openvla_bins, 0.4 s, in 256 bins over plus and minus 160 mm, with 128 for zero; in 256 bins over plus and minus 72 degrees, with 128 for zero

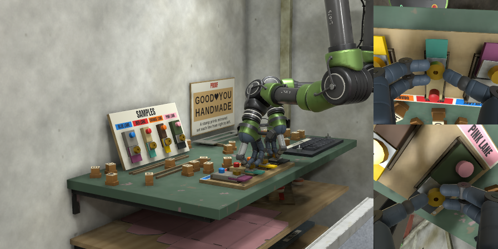R 305 112 1834, 0 98 21, -22 -21 95, 17, tips 0 -19 128, 12 14 130, -12 16 130. L 203 135 1689, 5 98 20, -61 19 -77, 17, tips 0 18 127, 12 -16 130, -12 -14 129. Base. Camera 435, -1 -99 -16

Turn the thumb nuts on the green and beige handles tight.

128 128 128 129 213 141 4 128 130 127 128 126 127 128 126 127 128 128 129 129 215 141 3 128 128 128 128 129 127 128 130 127 128 128 128
